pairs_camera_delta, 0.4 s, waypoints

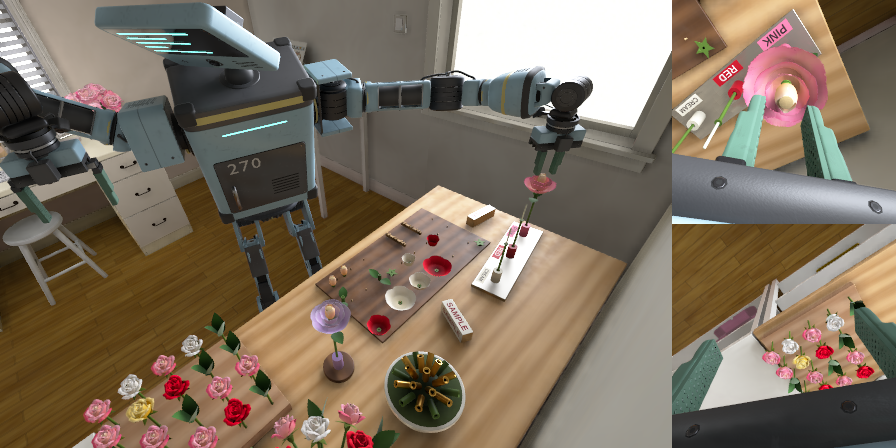R -498 -34 662, 9 77 63, 93 -30 23, 110. L 575 -149 937, 9 77 63, 100 -7 -6, 31. Base. Camera 780, -9 -77 -63

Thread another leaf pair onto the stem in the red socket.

R: position x=+0 y=+0 z=+0 | L: position x=-82 y=+20 z=-18 rotation rx=-0.7 ry=-6.6 rz=-5.7 grip=-11 | base forward=+0 left=+0 turn_left=+0.0
